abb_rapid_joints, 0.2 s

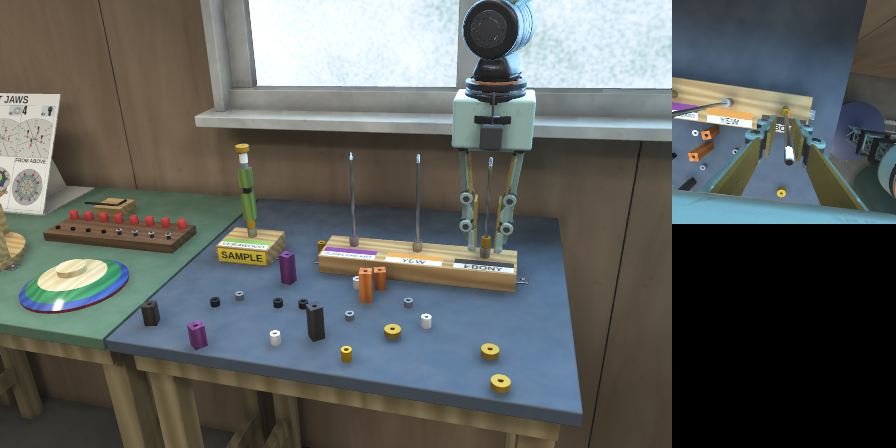R joints 19 35 129 0 15 72, 580 -191 89, 0 0 -100, -100 1 0, 30. Torso joints 156. Base. Camera 562 721 515, 27 -87 -41, -96 -28 -5
MoveAbsJ [19.2,35.3,129.1,-0.3,15.4,71.7], vmax, fine, tool0;
g_MoveTo 29.9;
Set_torso [155.6];
Set_base [0.0,0.0,0.0];

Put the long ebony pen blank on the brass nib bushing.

MoveAbsJ [14.8,35.3,128.1,-0.1,17.0,74.9], vmax, fine, tool0;
g_MoveTo 33.9;
Set_base [0.1,0.0,0.0];
